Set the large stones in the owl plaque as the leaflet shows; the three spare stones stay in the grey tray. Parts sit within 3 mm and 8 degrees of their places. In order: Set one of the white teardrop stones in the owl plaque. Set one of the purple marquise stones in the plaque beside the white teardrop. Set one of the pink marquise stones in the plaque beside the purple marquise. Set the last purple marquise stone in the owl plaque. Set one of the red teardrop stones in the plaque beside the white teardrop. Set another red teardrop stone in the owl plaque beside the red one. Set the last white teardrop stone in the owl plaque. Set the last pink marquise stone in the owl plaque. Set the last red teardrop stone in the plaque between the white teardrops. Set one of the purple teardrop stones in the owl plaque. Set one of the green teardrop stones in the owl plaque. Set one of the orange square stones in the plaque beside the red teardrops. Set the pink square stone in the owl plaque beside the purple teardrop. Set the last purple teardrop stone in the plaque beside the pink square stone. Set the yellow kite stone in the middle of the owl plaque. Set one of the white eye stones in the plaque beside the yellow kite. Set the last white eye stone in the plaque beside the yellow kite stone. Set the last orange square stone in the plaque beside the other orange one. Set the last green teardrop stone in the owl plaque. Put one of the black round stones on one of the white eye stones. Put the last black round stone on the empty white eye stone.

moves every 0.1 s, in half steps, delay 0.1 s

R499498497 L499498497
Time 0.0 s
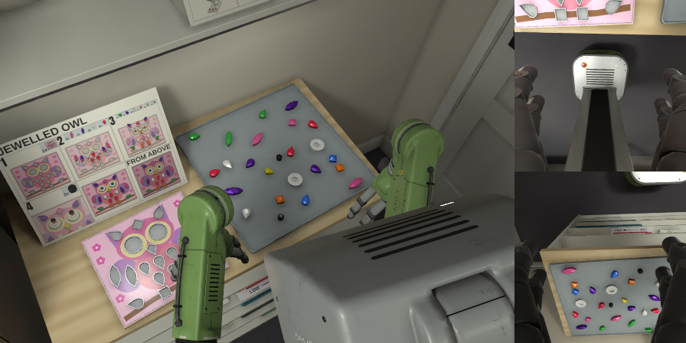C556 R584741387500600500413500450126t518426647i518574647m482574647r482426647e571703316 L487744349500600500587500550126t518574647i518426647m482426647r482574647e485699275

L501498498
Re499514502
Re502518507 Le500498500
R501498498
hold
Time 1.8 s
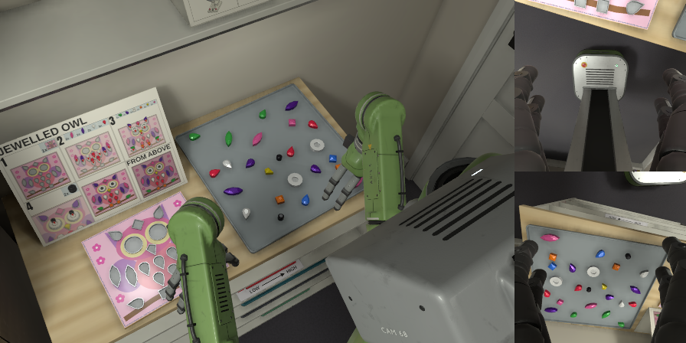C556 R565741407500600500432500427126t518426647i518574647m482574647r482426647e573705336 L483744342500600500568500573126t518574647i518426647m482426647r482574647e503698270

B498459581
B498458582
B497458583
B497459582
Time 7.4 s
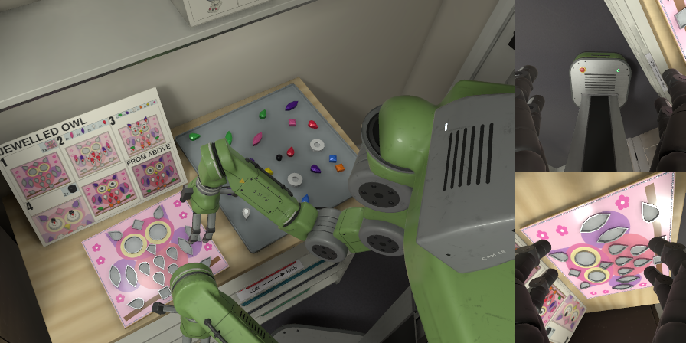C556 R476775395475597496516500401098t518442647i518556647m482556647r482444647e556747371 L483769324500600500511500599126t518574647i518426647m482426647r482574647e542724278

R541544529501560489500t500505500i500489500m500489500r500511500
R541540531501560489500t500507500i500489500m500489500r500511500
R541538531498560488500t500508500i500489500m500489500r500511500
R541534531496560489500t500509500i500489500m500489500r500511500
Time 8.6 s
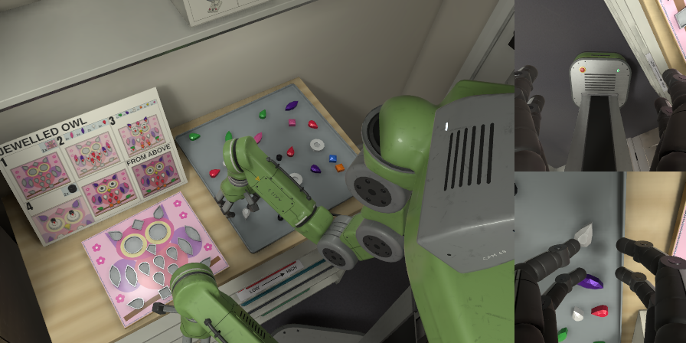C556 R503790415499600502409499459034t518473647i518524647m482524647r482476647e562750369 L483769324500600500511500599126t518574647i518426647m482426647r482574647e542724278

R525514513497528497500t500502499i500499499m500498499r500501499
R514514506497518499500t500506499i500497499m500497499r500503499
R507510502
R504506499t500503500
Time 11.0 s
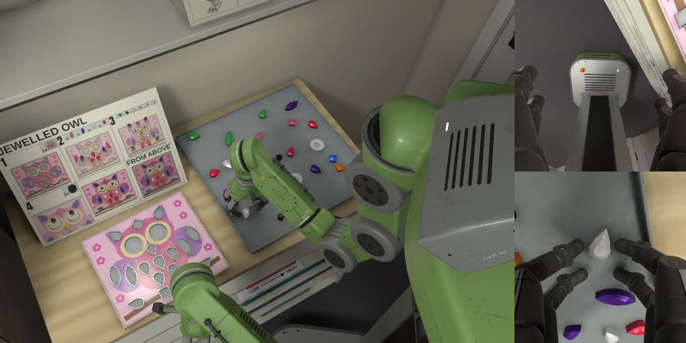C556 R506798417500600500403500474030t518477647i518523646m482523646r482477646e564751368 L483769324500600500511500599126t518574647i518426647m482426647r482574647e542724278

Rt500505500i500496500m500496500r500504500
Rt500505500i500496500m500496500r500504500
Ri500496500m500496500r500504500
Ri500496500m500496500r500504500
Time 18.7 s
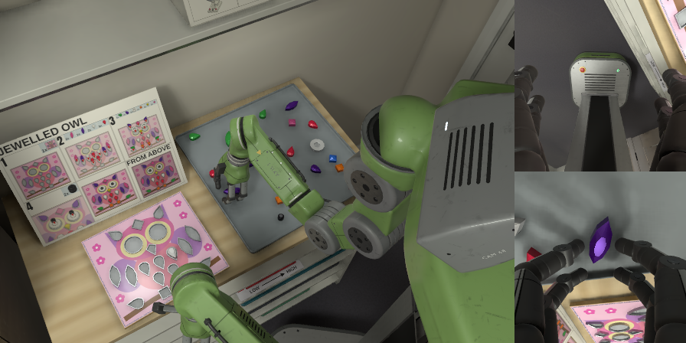C556 R494797428482598492542500409031t518476647i518523647m482523646r482477647e556748377 L483769324500600500511500599126t518574647i518426647m482426647r482574647e542724278

R501500497
Rt500500499
Rt500504499i500497500m500498500r500503500
Rt500506500i500495500m500495500r500505500
Rt500504500
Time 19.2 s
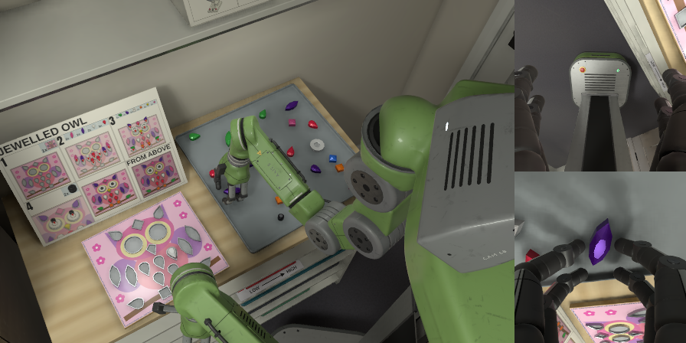C556 R494797428482598492542500409026t518479646i518522647m482522646r482479647e556748377 L483769324500600500511500599126t518574647i518426647m482426647r482574647e542724278

Rt500504500i500495500m500495500r500505500
Rt500504500i500495500m500495500r500505500
Rt500503499i500496499m500496499r500504499
R502496499
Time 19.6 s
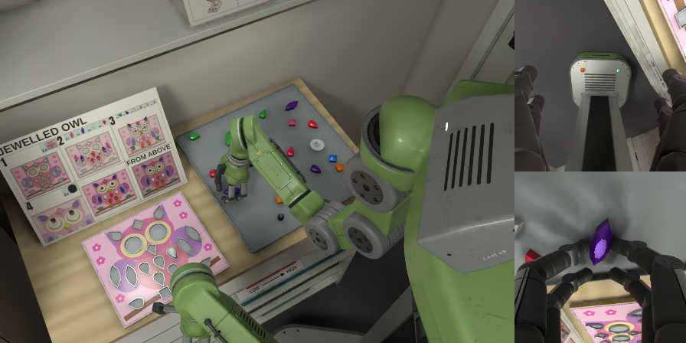C556 R494797428482598492542500409019t518483647i518518647m482516646r482484647e556748377 L483769324500600500511500599126t518574647i518426647m482426647r482574647e542724278

R502486499501500502500t500504499i500494499m500497499r500503499
R499474498501502502500
R495466489500506500500
R486466475500514500500i500495498
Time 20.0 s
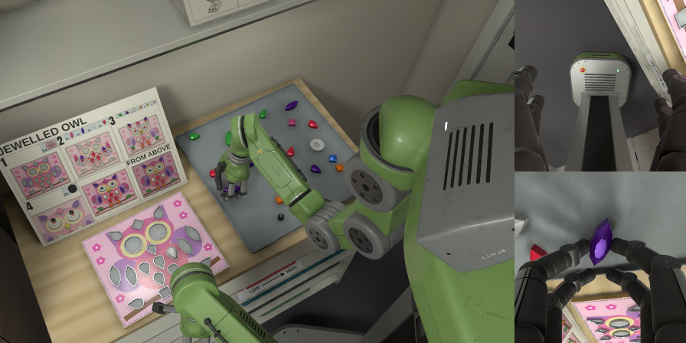C556 R493793428482598492540500408018t518483647i518518647m482513645r482487646e556748377 L483769324500600500511500599126t518574647i518426647m482426647r482574647e542724278

R469472455500528500500
R453482437500542500500
R439492419500554500500
R430496404500564500500
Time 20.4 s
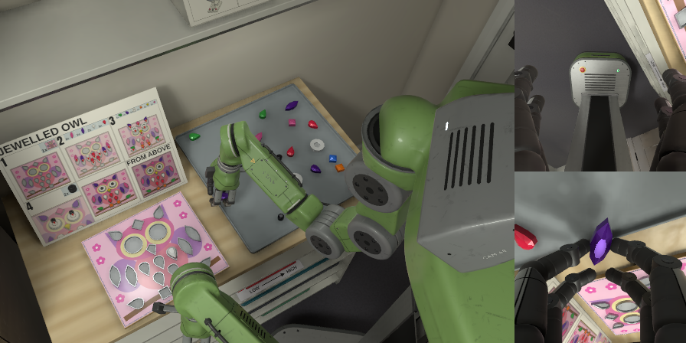C556 R484789416481598498513501401018t518483647i518518647m482513645r482487645e556749373 L483769324500600500511500599126t518574647i518426647m482426647r482574647e542724278

R426498397499568503500
R428498399499568503500
R438498410499560503500
R449498426499550503500
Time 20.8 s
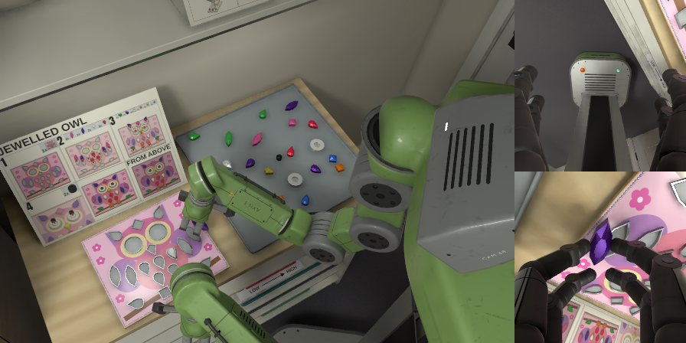C556 R469789396482598508466501406018t518483647i518518647m482513645r482487645e551750370 L483769324500600500511500599126t518574647i518426647m482426647r482574647e542724278

R465502448499534503500
R480506469498522501500
R491510486498510501500
R498508494
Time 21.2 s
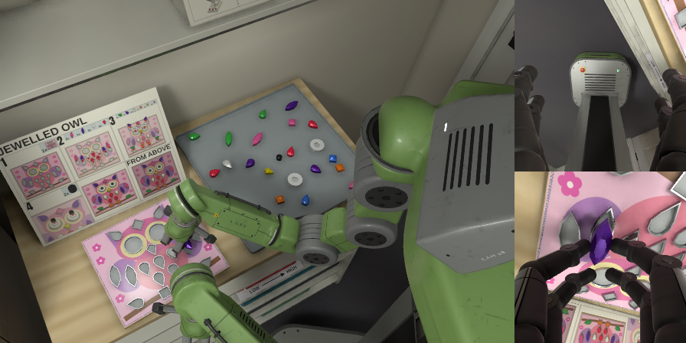C556 R463790388483598511449501414018t518483647i518518647m482513645r482487645e547749369 L483769324500600500511500599126t518574647i518426647m482426647r482574647e542724278

R502504499
hold
R502500499
hold
hold
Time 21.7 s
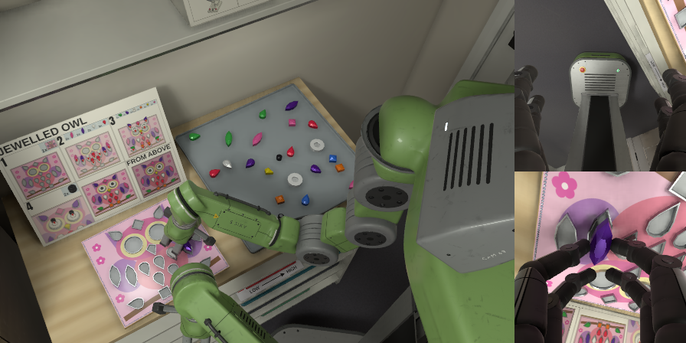C556 R463791388483598510450500414018t518483647i518518647m482513645r482487645e548750369 L483769324500600500511500599126t518574647i518426647m482426647r482574647e542724278

hold
R503500501500504500500
R503504503500508500500
R503510503
R502514499
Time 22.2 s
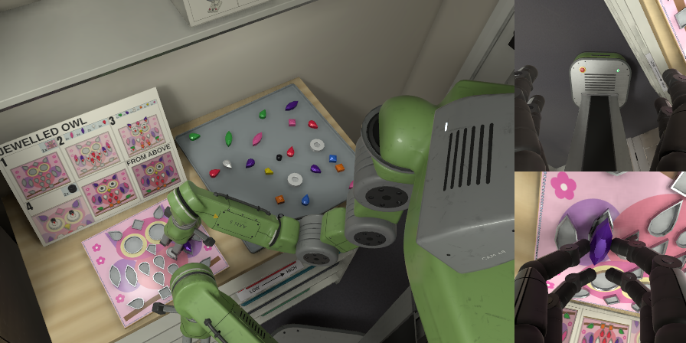C556 R464792388483598511447500415018t518483647i518518647m482513645r482487645e548750369 L483769324500600500511500599126t518574647i518426647m482426647r482574647e542724278

R500514500
R500510500
R502504499
hold
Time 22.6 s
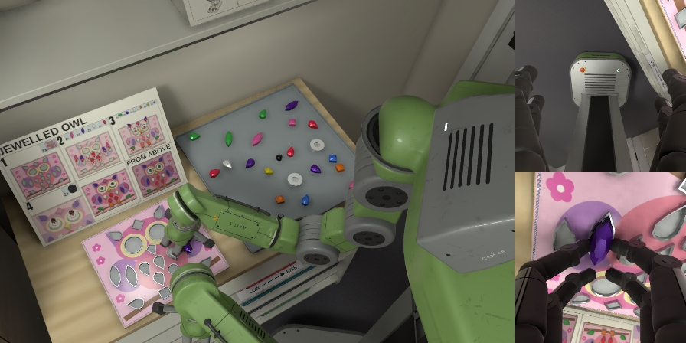C556 R463795388483598511447500415018t518483647i518518647m482513645r482487645e548750369 L483769324500600500511500599126t518574647i518426647m482426647r482574647e542724278

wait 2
R502500499t500502499i500498499
Rt500499500i500499500
Ri500501500m500501500r500499500
Rt500498500i500502500m500502500r500498500
Rt500498500i500503500m500503500r500497500
Rt500497500i500503500m500504500r500496500
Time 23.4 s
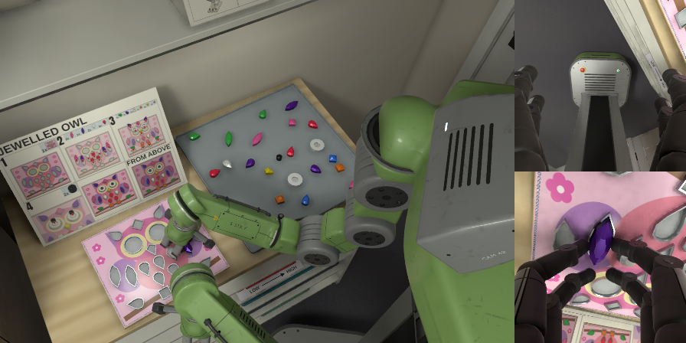C556 R463795388483598511447500415022t518481647i518520647m482515645r482486645e548750369 L483769324500600500511500599126t518574647i518426647m482426647r482574647e542724278

Rt500496500i500504500m500506501r500493501
Ri500502500m500506501
Rr500495501
Rt500498500
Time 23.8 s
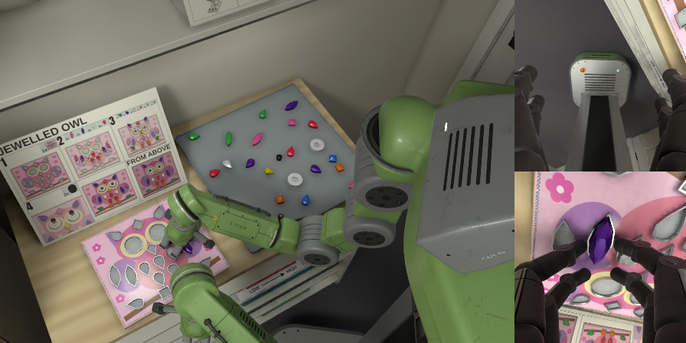C556 R463795388483598511447500415028t518479647i518523647m482520646r482480646e548750369 L483769324500600500511500599126t518574647i518426647m482426647r482574647e542724278

R502492499m500502500
R502480499t500498500r500499500
R506472505500498500500t500499500
R509470514500494500500
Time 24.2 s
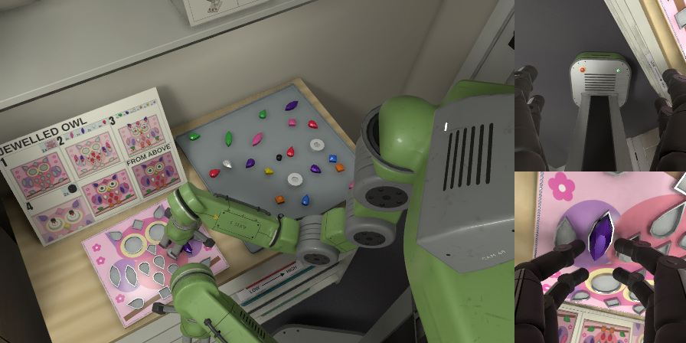C556 R464792389483598511447500415029t518477647i518523647m482522646r482478647e548750369 L483769324500600500511500599126t518574647i518426647m482426647r482574647e542724278

R518476530499486498500t500501500
R529486552499478496500
R540496573498470494500
R548500592498462494500
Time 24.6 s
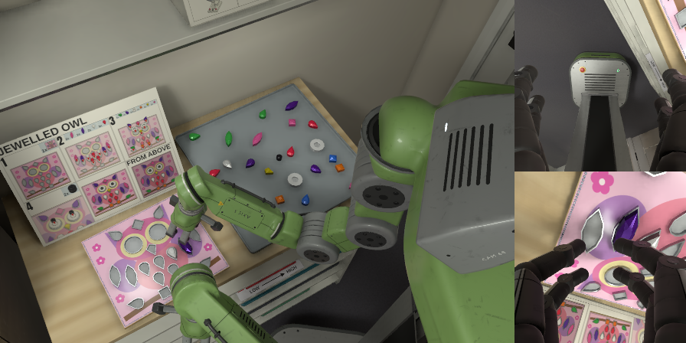C556 R469789399484598507460500408029t518478647i518523647m482522646r482478647e549749372 L483769324500600500511500599126t518574647i518426647m482426647r482574647e542724278

R555502602498456494500
R558500604500454492500
R558500604501454491500
R558498604502454493500
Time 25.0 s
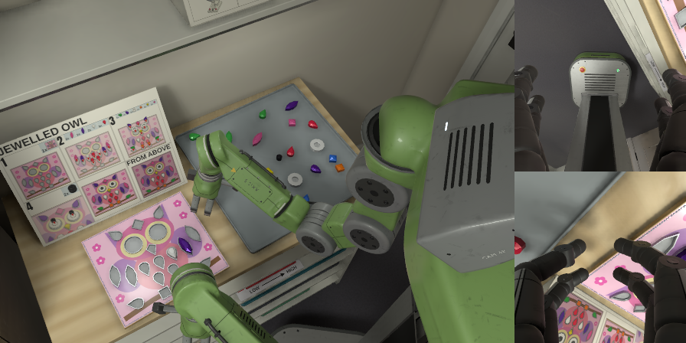C556 R481789421487599501492500400029t518478647i518523647m482522646r482478647e550747378 L483769324500600500511500599126t518574647i518426647m482426647r482574647e542724278

R559500603502454493500
R559500603504454492500
R560498605504454492500
R559498603504454492500
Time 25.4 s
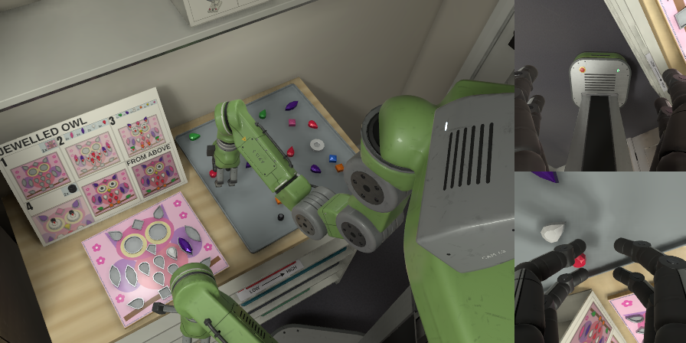C556 R493789443492600498526500403029t518478647i518523647m482522646r482478647e547743387 L483769324500600500511500599126t518574647i518426647m482426647r482574647e542724278

R561498602504454492500
R561498602506454492500
R557500595506458494500
R550506581506464494500
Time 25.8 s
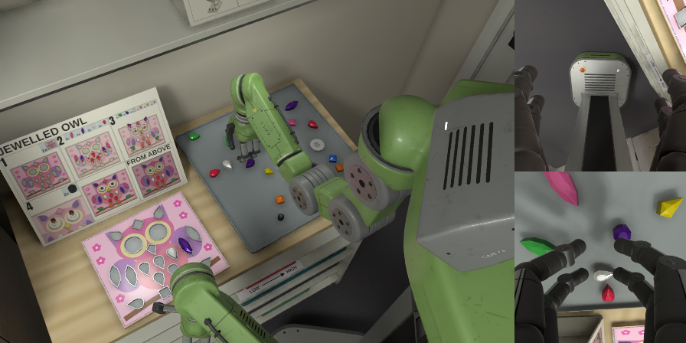C556 R506790464497600498555500417029t518478647i518523647m482522646r482478647e546738400 L483769324500600500511500599126t518574647i518426647m482426647r482574647e542724278

R540512561505472496500
R525514538505480496500
R513512521
R504508505502496499500
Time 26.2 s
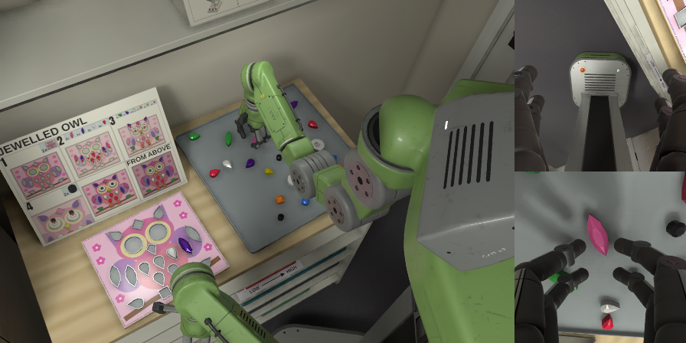C556 R512793474500600499567500426029t518478647i518523647m482522646r482478647e546736405 L483769324500600500511500599126t518574647i518426647m482426647r482574647e542724278

R502502499
R501500497
hold
hold
R499510496t500499500i500501500m500501500r500499500
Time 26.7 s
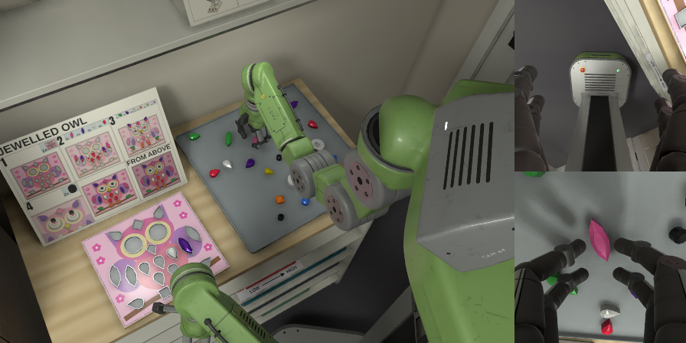C556 R512794474500600500568500426029t518478647i518523647m482522646r482478647e546736406 L483769324500600500511500599126t518574647i518426647m482426647r482574647e542724278

R499520496
R501520496
R501514497
hold
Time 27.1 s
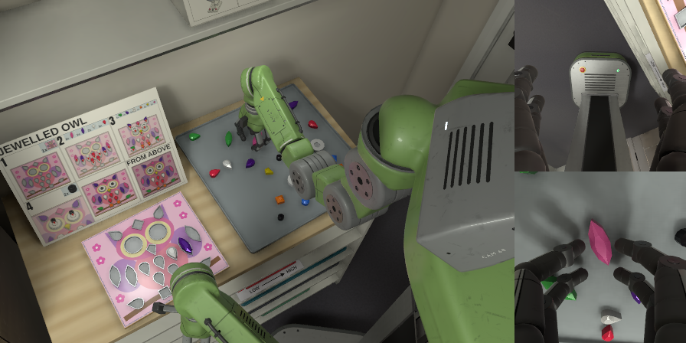C556 R511797474500600500568500426030t518477647i518523647m482523646r482477647e546737405 L483769324500600500511500599126t518574647i518426647m482426647r482574647e542724278

hold
hold
Rt500503500i500497500m500498500r500503500
Rt500505500i500495500m500496500r500505500
Ri500495500
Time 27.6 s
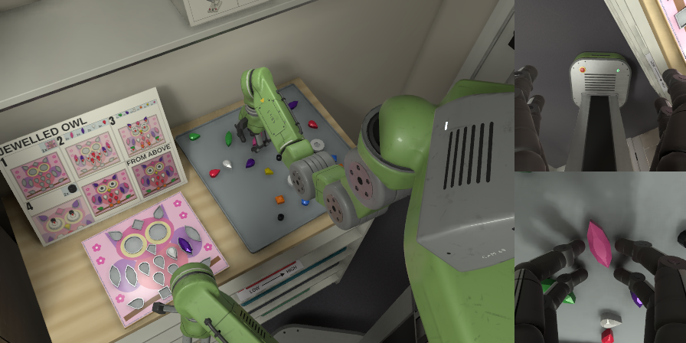C556 R511798474500600500568500426028t518478647i518522647m482523646r482478647e546737405 L483769324500600500511500599126t518574647i518426647m482426647r482574647e542724278

Rt500505500i500495500m500496500r500505500
Rt500504500i500495500m500496500r500504500
Rm500496500
Rt500502499i500496498m500498499r500503499
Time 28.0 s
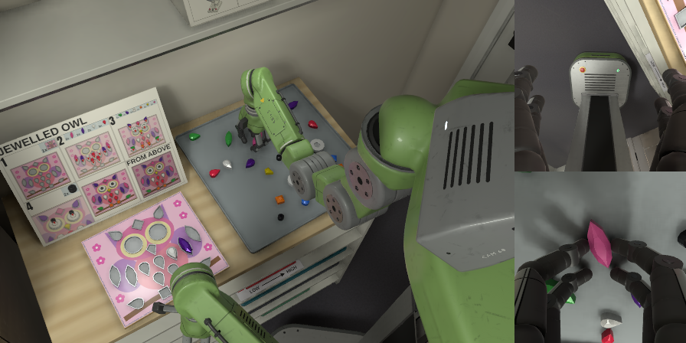C556 R511798474500600500568500426019t518483647i518518647m482518646r482484647e546737405 L483769324500600500511500599126t518574647i518426647m482426647r482574647e542724278

Rt500503499i500495498m500498499r500503499
Rt500505499i500494498m500497499r500504499
R501486497t500505499
R501474496
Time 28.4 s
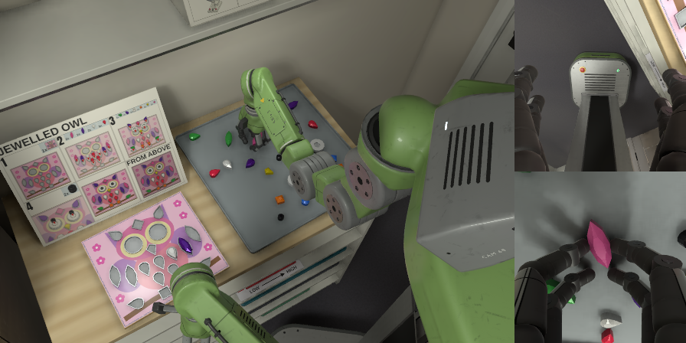C556 R511798474500600500568500426018t518483647i518518647m482515645r482487646e546737405 L483769324500600500511500599126t518574647i518426647m482426647r482574647e542724278

R496466489502506499500
R486464477500514500500
R474470456500530500500
R461480437500544500500
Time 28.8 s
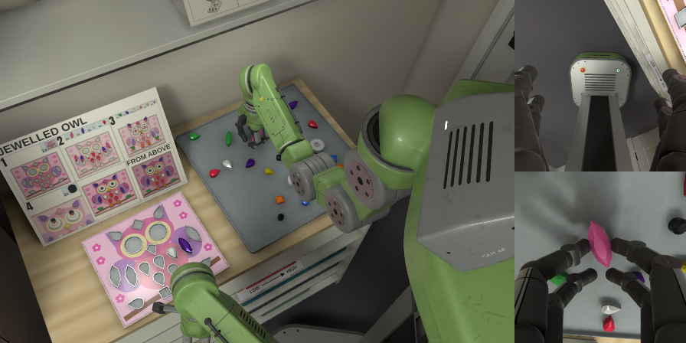C556 R509791471500600500562500421018t518484647i518518647m482514645r482488645e546737402 L483769324500600500511500599126t518574647i518426647m482426647r482574647e542724278

R450492415500558500500
R440496403498568501500
R438500396498572501500
R440500395498574501500
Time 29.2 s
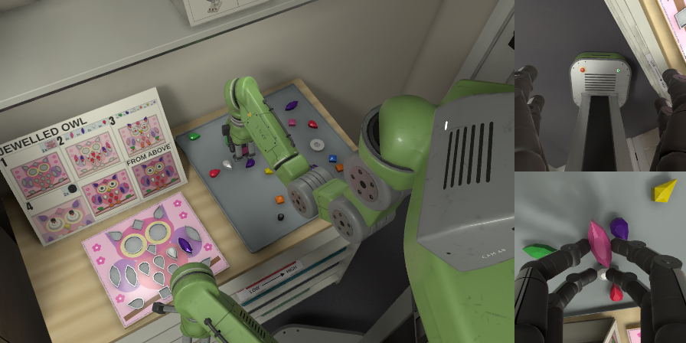C556 R498790453500600501522501403018t518484647i518518647m482514645r482488645e545742391 L483769324500600500511500599126t518574647i518426647m482426647r482574647e542724278

R442500395498574501500
R442498396498574501500
R442500395498576501500
R444500396498576501500
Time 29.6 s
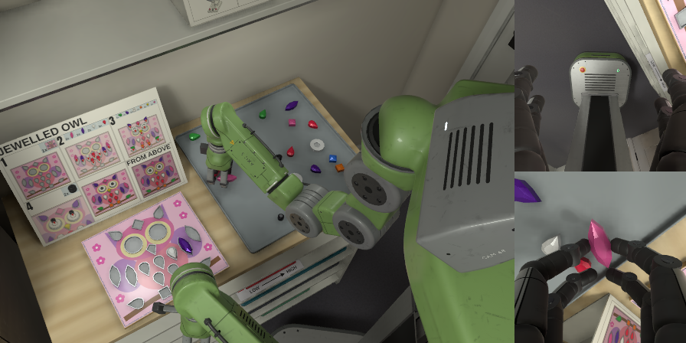C556 R485790431500600501469501405018t518484647i518518647m482514645r482488645e544745383 L483769324500600500511500599126t518574647i518426647m482426647r482574647e542724278

R446500393498574501500
R449498397499572503500
R456498407499564503500
R465500423498552501500
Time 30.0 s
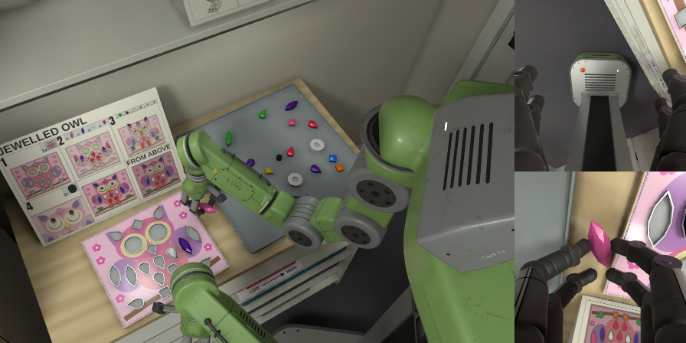C556 R474790410500600501425501434018t518484647i518518647m482514645r482488645e542747377 L483769324500600500511500599126t518574647i518426647m482426647r482574647e542724278

R477502446498536501500
R485506467498524501500
R493508485
R498508494
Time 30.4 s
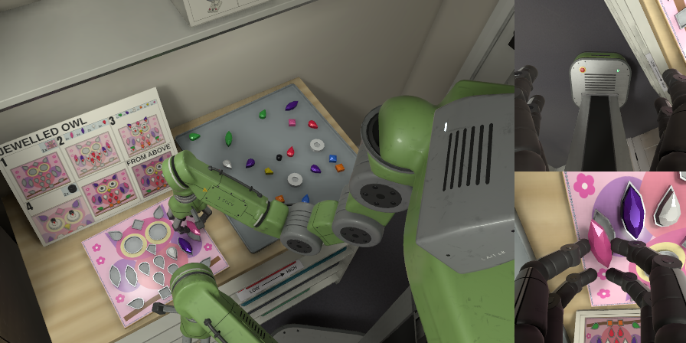C556 R469791399501600501411501454018t518484647i518518647m482514645r482488645e540747375 L483769324500600500511500599126t518574647i518426647m482426647r482574647e542724278

R502504499499500503500
R502502499
hold
hold
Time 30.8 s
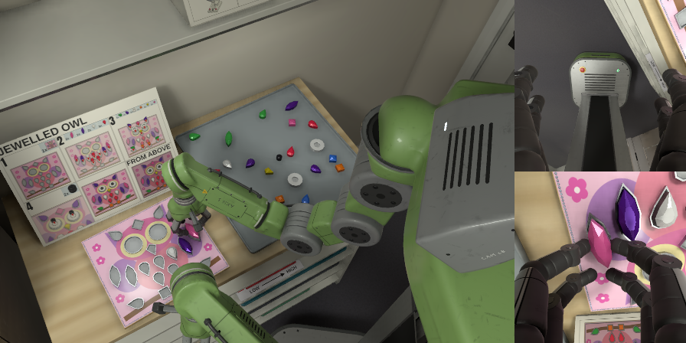C556 R469792399500600500411500455018t518484647i518518647m482514645r482488645e540748375 L483769324500600500511500599126t518574647i518426647m482426647r482574647e542724278

hold
R502506499500496500500
R502514499500494500500
R502516499
R502512499
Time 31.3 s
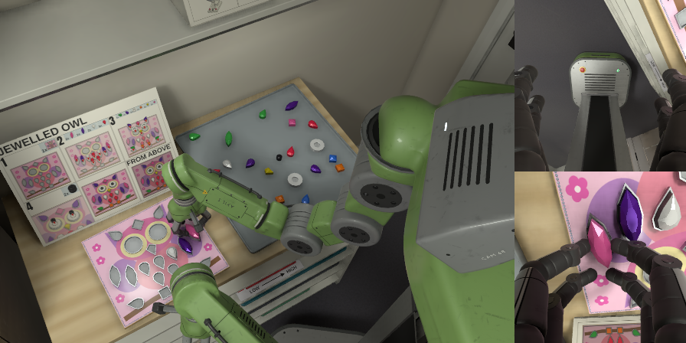C556 R469794399500600500412500452018t518484647i518518647m482514645r482488645e541748375 L483769324500600500511500599126t518574647i518426647m482426647r482574647e542724278

hold
R502500499
hold
hold
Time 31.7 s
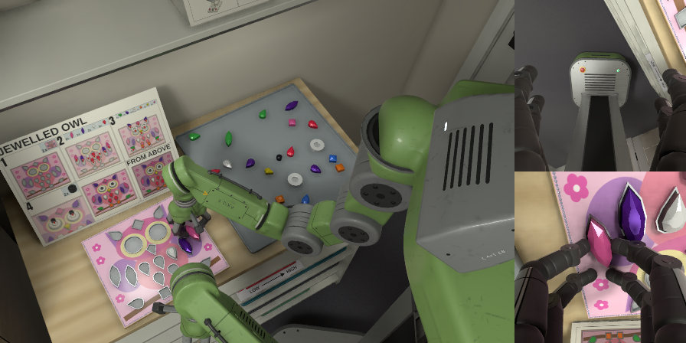C556 R469796399500600500412500452018t518484647i518518647m482514645r482488645e541748375 L483769324500600500511500599126t518574647i518426647m482426647r482574647e542724278

Rt500502499i500497499
Rt500499500i500499500
Ri500501500m500501500r500499500
Rt500498500i500502500m500502500r500498500
Rt500498500i500503500m500503500r500497500
Rt500497500i500503500m500504500r500496500
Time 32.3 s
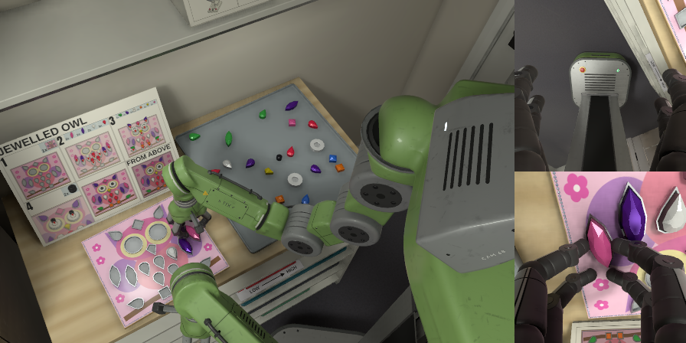C556 R469796399500600500412500452022t518481647i518520647m482515645r482487645e541748375 L483769324500600500511500599126t518574647i518426647m482426647r482574647e542724278

Rt500496500i500504500m500506501r500492501
Ri500502500
Rm500504501r500494501
hold
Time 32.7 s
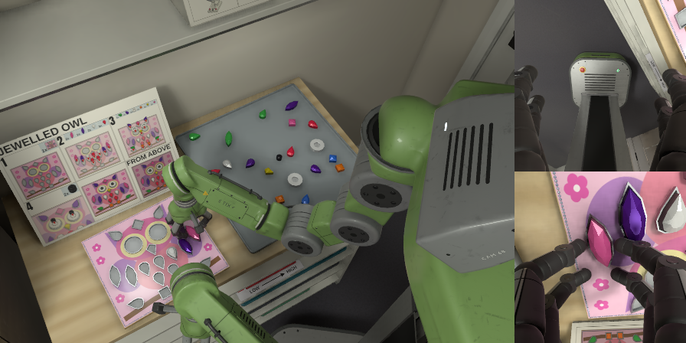C556 R469796399500600500412500452029t518477647i518523647m482520646r482480646e541748375 L483769324500600500511500599126t518574647i518426647m482426647r482574647e542724278

R502492499t500500499
R502480499m500501500
R506472505502502499500r500499500
R512470513502504499500
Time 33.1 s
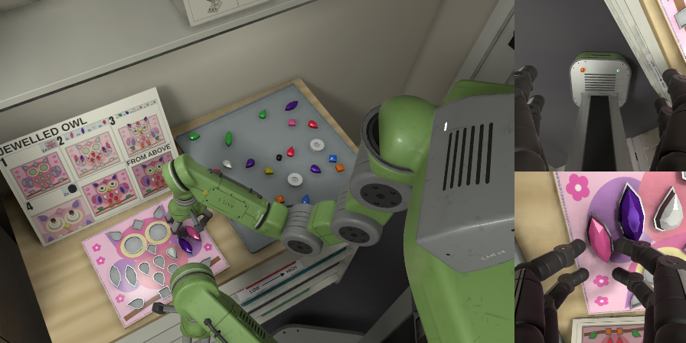C556 R470793400500600500412500453029t518477646i518523647m482522646r482478647e540748375 L483769324500600500511500599126t518574647i518426647m482426647r482574647e542724278

R523476533503510501500
R538488555503516501500
R554496579503524501500
R567496599504530501500
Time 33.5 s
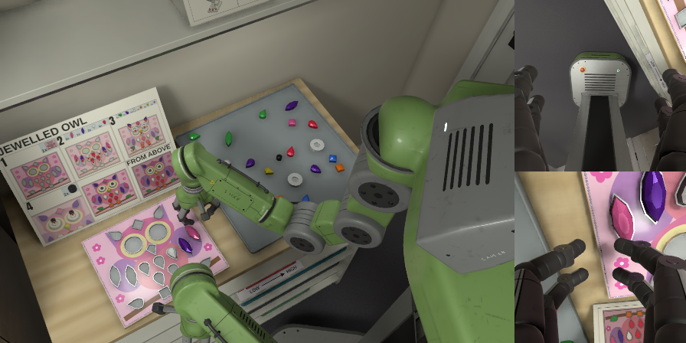C556 R477789411499600502407500463029t518477646i518523647m482522646r482478647e544748377 L483769324500600500511500599126t518574647i518426647m482426647r482574647e542724278

R574498609506532500500
R575498611506534500500
R575498611506534500500
R575496613508534500500
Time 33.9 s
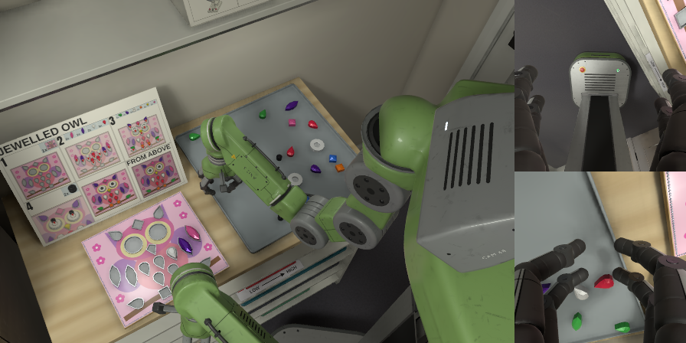C556 R492789435499600505401500486029t518477646i518523647m482522646r482478647e548748382 L483769324500600500511500599126t518574647i518426647m482426647r482574647e542724278

R577496612508534500500
R576498610508534500500
R575498611508534500500
R575496611508534498500
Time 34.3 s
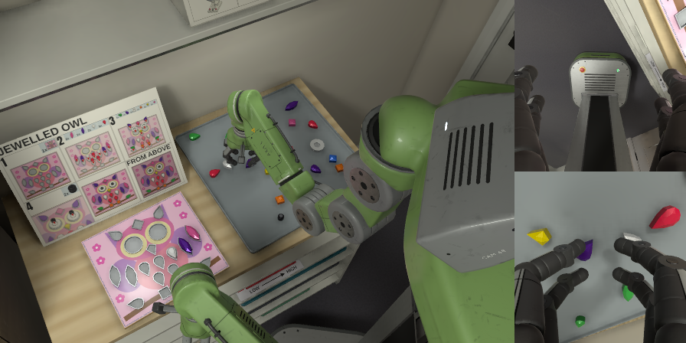C556 R508789458501600510401500511029t518477646i518523647m482522646r482478647e549747391 L483769324500600500511500599126t518574647i518426647m482426647r482574647e542724278

R575496611508534498500
R576496610508534498500
R575496611508534498500
R575494611508534498500
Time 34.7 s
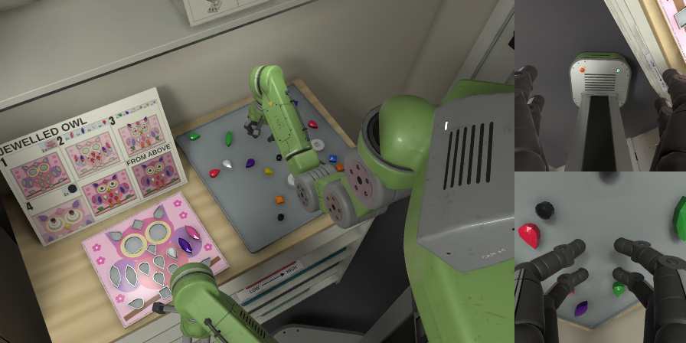C556 R524789482505599513406500535029t518477646i518523647m482522646r482478647e550742404 L483769324500600500511500599126t518574647i518426647m482426647r482574647e542724278

R574494609508534498500
R573496607508534498500
R567498599508532498500
R559504586508528498500
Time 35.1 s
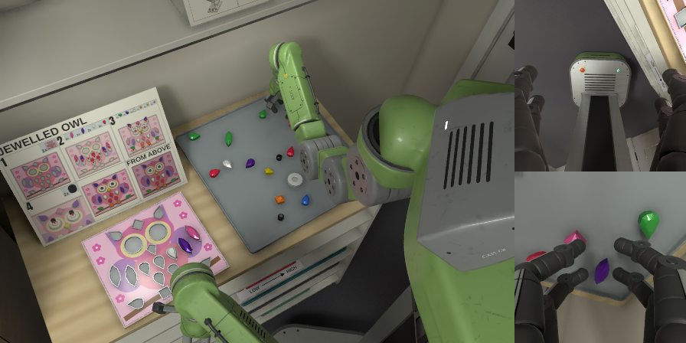C556 R539789505510599514418500557029t518477646i518523647m482522646r482478647e552733421 L483769324500600500511500599126t518574647i518426647m482426647r482574647e542724278

R543508564506520498500
R528510542504514499500
R513510521
R504506507
